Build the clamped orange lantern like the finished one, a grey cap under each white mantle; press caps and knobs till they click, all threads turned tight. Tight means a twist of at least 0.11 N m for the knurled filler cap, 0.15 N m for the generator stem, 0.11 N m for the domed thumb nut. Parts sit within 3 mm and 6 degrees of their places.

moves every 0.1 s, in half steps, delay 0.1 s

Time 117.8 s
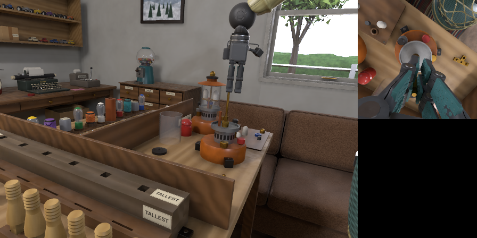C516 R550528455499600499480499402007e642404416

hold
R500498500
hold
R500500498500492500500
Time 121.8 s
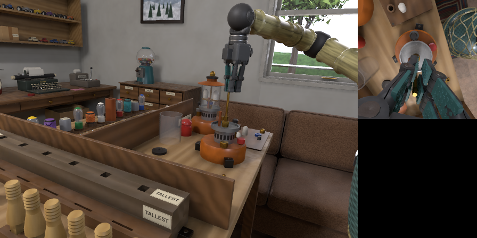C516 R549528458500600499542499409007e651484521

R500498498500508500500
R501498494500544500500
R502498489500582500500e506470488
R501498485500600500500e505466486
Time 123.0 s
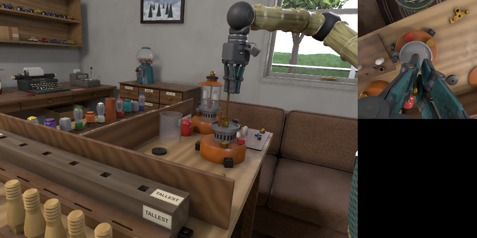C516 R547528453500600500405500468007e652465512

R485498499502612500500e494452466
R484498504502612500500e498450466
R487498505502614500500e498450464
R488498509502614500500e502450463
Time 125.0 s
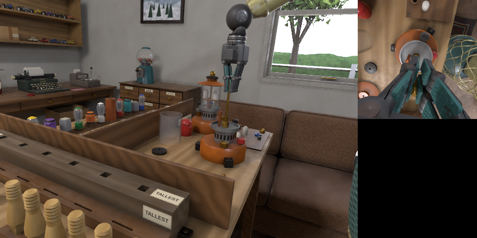C516 R549529459500600498572499430007e652410449

R503498485502614500500e463472377
R501498487501600498500
R500498492502556500500
R500498498500518500500
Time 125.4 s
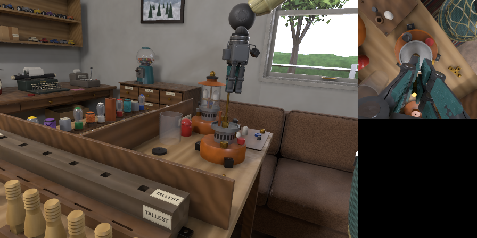C516 R550529456499600499498499400007e645404424

hold
hold
R500498500500498500511
hold
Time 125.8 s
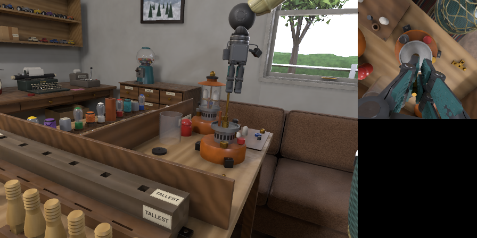C516 R550529456499600499490499401007e644404421

hold
hold
R500500500500486500500
R499500506500446500500e522508560
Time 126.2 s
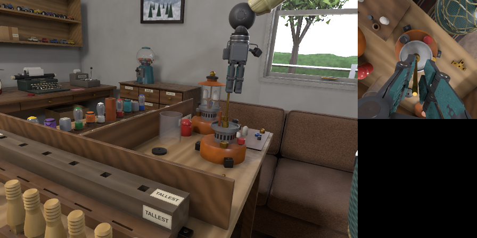C516 R550529456499600499491499400018e644404422

R499500513500408500500
R495502515500394500500e536524617
R493500512500392500500e530532620
R490500509500392500500e525538615
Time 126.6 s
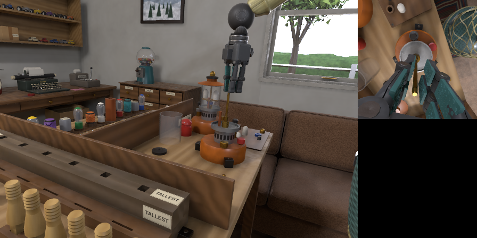C516 R549529458500600499546499411018e650407439

R487500507498390500500e519544608
R487500505498390500500e514548602
R486500503500392500500e507552593
R485500499500392500500e502554586
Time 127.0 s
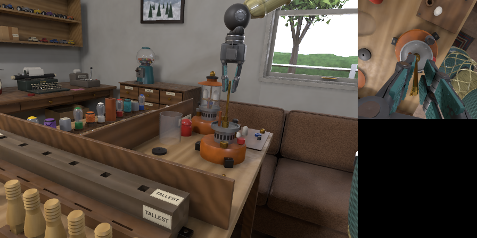C516 R547529460501600498596499473018e654417463

R485500497500392500500e498554581
R486500495498392500500e497554573
R489502490498390500500e493554565
R491502488500392500500e491552560
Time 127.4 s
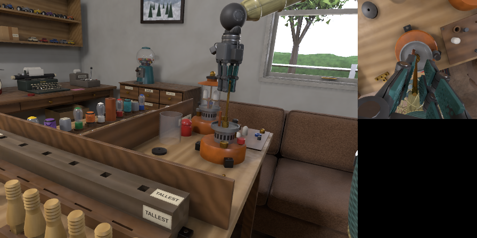C516 R544528459501600499586499552018e654428480

R491500488500392500500e490552556
R495500487500390500500e492550551
R499500486500390500500e493550547
R501500485498392500500e494548543
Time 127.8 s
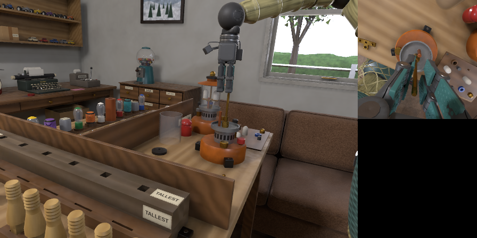C516 R542528457501600500521500598018e652439492

R503502485498392500500e495548540
R505502486500390500500e497548540
R509500488500390500500e497548538
R510500489500390500500e500548535
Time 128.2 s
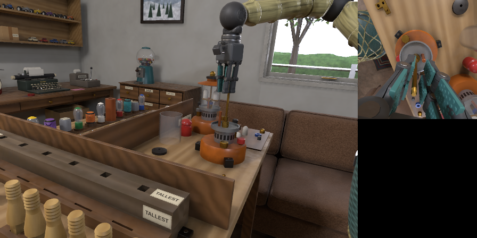C516 R543529454501600501443500582018e650450501

R513500493500392500500e501546533
R513500495500392500500e503548532
R514500497498390500500e503546530
R513502501500390500500e503548530
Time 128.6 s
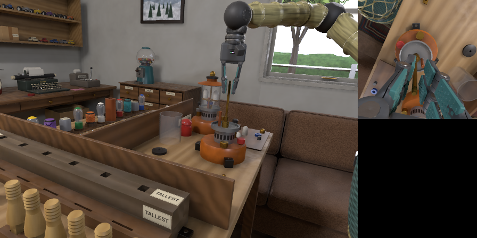C516 R545528453500600501401499515018e651460508

R513500503500392500500e503548528
R512500506500394500500e504546526
R510500508500404498482e503540522
R505500505500442498500
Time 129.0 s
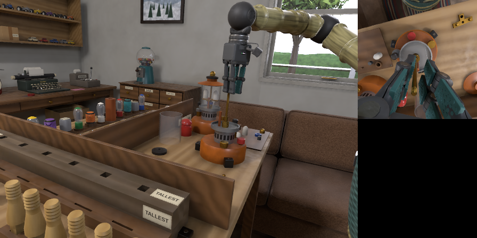C516 R548528453499600500421499439018e652470514

hold
hold
R498500499500512500500
R495500495500550500500
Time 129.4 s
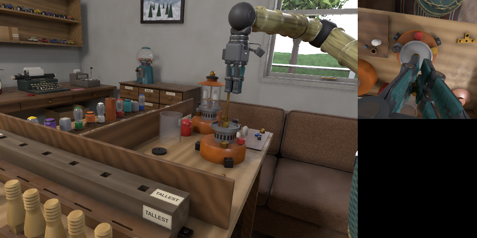C516 R549529454499600500439499421007e652473516

R490500492500588500500e497464480
R488500493500606500500e495460477
R486500495500608500500e496456474
R485500497502608500500e495452470
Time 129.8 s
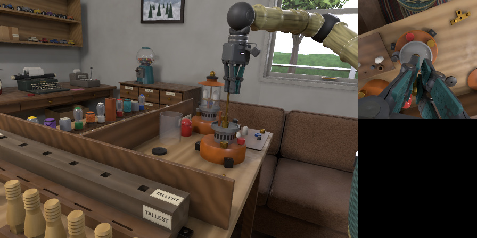C516 R547529453500600500407500464007e651466512

R485500499502612500500e495452468
R484500504502614500500e497452468
R487500505502614500500e498450466
R487500507502612500500e502450463
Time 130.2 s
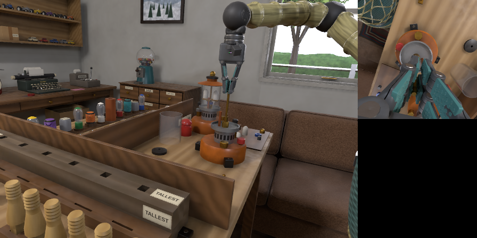C516 R544529453501600500410500545007e650456506

R490500511502612500500e503450462
R493500512502612500500e505450462
R495500514502614500500e507450459
R499500513502614500500e508448455
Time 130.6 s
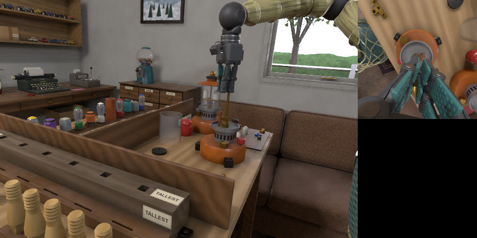C516 R542529455501600500474501596007e651446498

R501500512502614500500e509448451
R505500511502612500500e508446447
R507500511502612500500e509446442
R508500508502612500500e508444437
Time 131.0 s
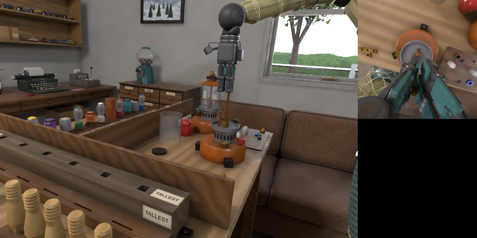C516 R543529458501600499555500584007e653435488

R510500506502612500500e506444431
R511500504502614500500e503442423
R513500501501614498500e498442414
R512500497501612498500e495444407
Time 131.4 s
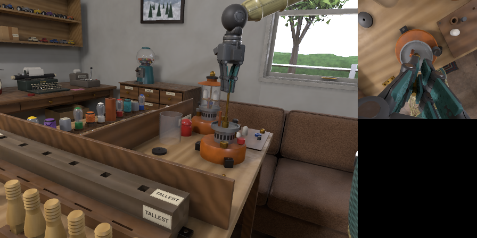C516 R545529460500600498599500514007e655423474

R511498495501612498500e491446399
R510498491502612500500e485448393
R510498489502608500500e481454392
R504498493502572500500
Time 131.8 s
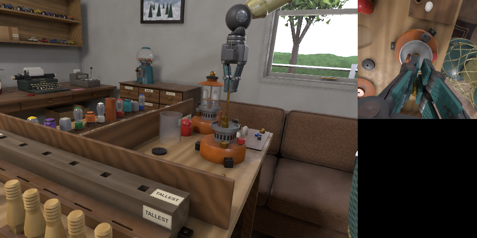C516 R548529459500600498577499436007e653412453

R501498498500528498500
hold
hold
R500498500500498500517
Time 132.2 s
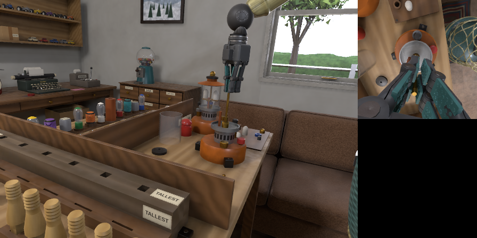C516 R549529458500600498552499415007e651408443

hold
R500500500
R500500500500500500500
R498500500500480500500
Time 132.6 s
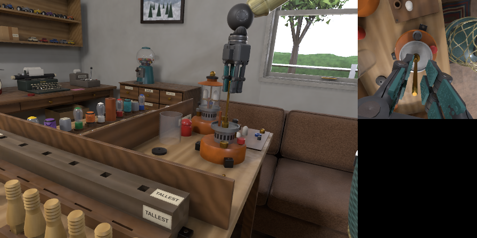C516 R549529458500600498553499415024e651408444

R495500503500440500500e512522561
R492502508500410500500
R488502511500398500500e515546599
R487500505500396500500e511550598
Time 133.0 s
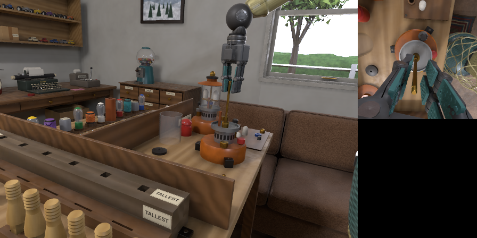C516 R548529459500600498581499441024e653412454

R486500501498398500500e506552589
R487500499498398500500e502550580
R487500497500398500500e499552574
R486500495500398500500e496552569
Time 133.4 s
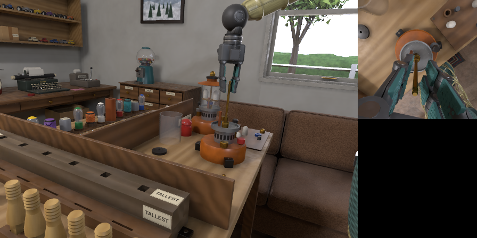C516 R545529460501600498599499514024e654423474

R488502491500398500500e492550561
R491500490500396500500e492548555
R493500487498396500500e493548551
R495502489501418506503e505538540
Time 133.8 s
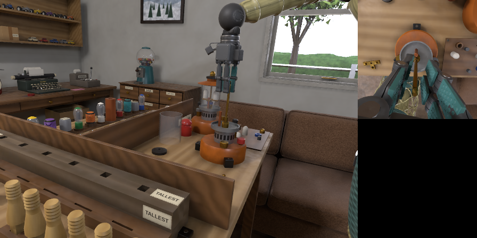C516 R543529458501600500561499579024e653434487

R501506494507458521500e532516523
R505508497512488534504
R510508498512500544500
R508514498513502548503e576490499
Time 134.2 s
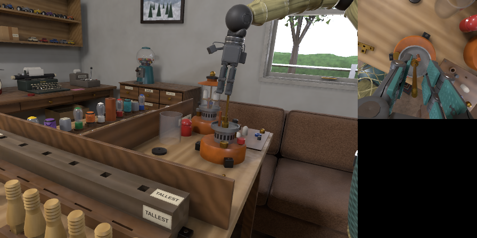C516 R543530457488599504527500596029e658438493

R508518498513502548500e571490496
R508524498512500544500e555488489
R507532496511500538500e533478476
R505540497508500535500e515476476
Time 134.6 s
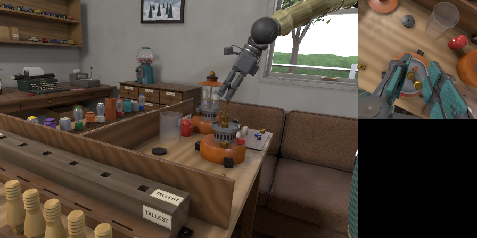C516 R544534457455588513527499596032e672436491

R505550497505500523500
R503562497500500510503
R500572500
R498570500500502500500
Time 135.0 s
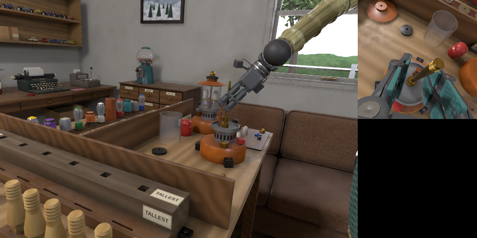C516 R545544456440579516526500597033e671435490

R501554498
R501534498500500500465
R500516500
R500506500
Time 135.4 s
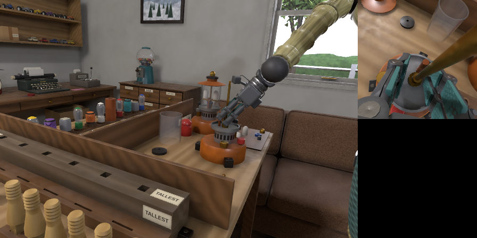C516 R545556456440579516527500596033e664441496

hold
hold
R500502500500512500500
R500502500500526500500
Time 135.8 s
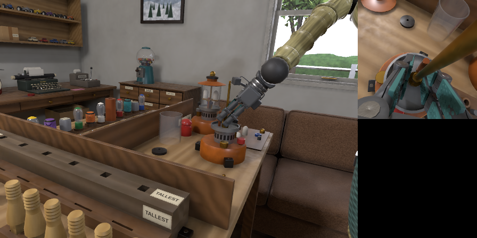C516 R545557456440578516527500596022e664441496

R500502500500534500500
R500502500500538498500
R500502500500538498500
R500502500500538500500
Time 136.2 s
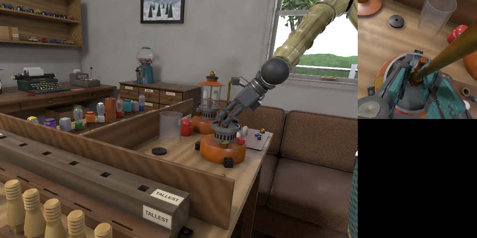C516 R545557456445578529546500589023e657439493

R500502500498528500500
R500502500498516500500
hold
hold
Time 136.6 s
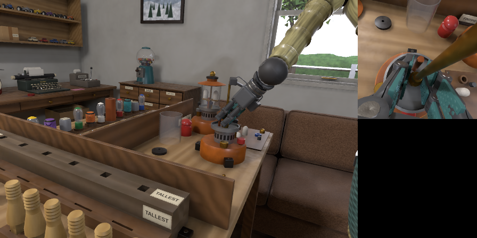C516 R545557456451578538561500579023e650436489

R500502500498502500510
hold
hold
hold
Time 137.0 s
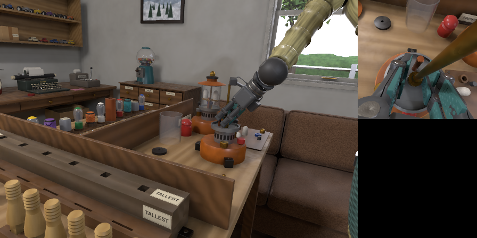C516 R545557456451579538562500579034e650437489

hold
hold
R500470500500504498500
R500438500500508498500e533470474
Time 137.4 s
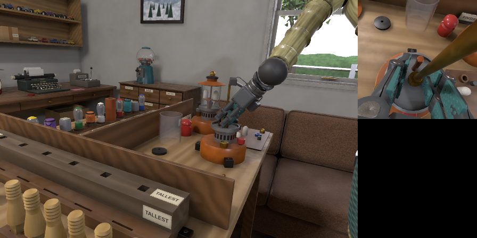C516 R545557456452579538562500578033e650437489

R501406498500518500500e542458461
R500386500500528500500e541450447
R498374500500538500500e534444435
R500374498500542498500e523448433
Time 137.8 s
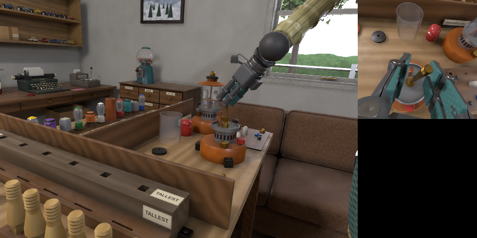C516 R545535457458579545574500567033e658428481

R500382500500544498500e514454435
R502394501500542500500e507462441
R506422507500534500500e507476461
R514454517500526500500e506498499
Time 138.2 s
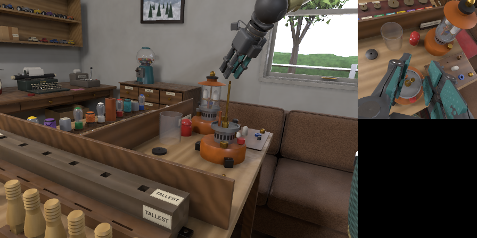C516 R546511457474580555591501542033e662418468

R531492534501526498500e505516530
R545522551500532498500e509516529
R558548564500540500500e508512517
R568564570500546500500e503508514
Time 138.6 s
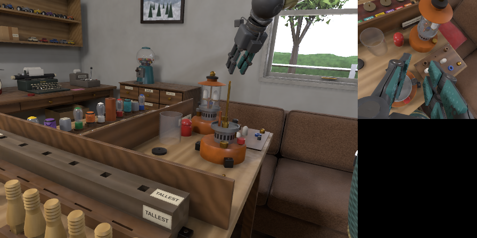C516 R553511466488580558598500521033e664420471

R570574572500548498500e500512518
R571580574500546498500e498518525
R570582572500540500500e501522531
R568582570500534500506e504526536
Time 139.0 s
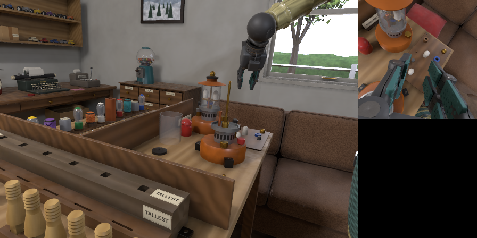C516 R568528481508580559599500487033e665423475

R567584568500522500500e516532541
R565586569500510500500e527538547
R565588567e531542552
R563588565e531546552
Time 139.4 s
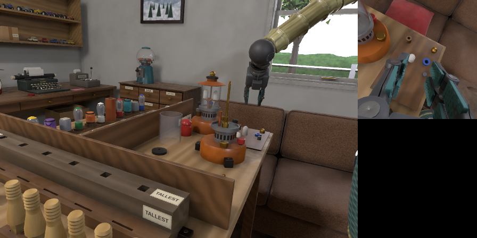C516 R583546496516581557596500473039e669430484

R560592562e528548551
R555594559e522550548
R547594551e511550547
R538588538e499548541
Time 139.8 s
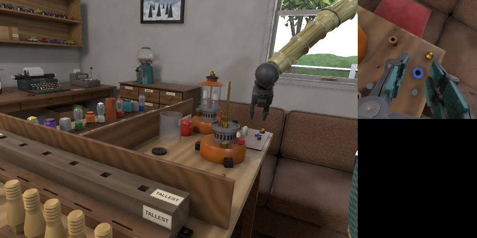C516 R595566510516581557596500473039e675440496

R522566522e490536529
R508538508e487520515
R502516500e491510506
R500504498e497504503
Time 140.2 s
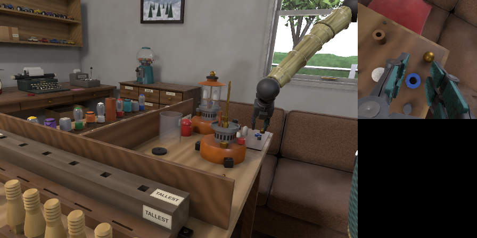C516 R599578514516581557596500473039e674447502

R500500500500500500500e500502500
hold
R500502498
R500516498
